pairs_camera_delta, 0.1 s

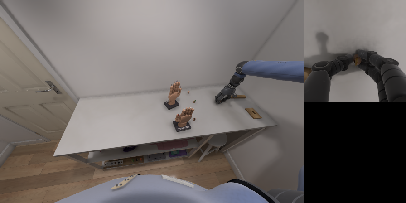R 654 -2 973, 0 67 75, -99 9 -8, 8, tips 0 -15 177, 15 15 178, -15 16 178. Base. Camera 1603, -1 -67 -75

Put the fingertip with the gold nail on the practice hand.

position x=-6 y=-10 z=-16 rotation rx=+0.0 ry=+1.0 rz=+0.5 grip=-8 thumb thumb_x=+0 thumb_y=+4 thumb_z=-1 index index_x=+0 index_y=-3 index_z=-1 middle middle_x=+0 middle_y=-2 middle_z=-1 | base forward=+0 left=+0 turn_left=+0.0
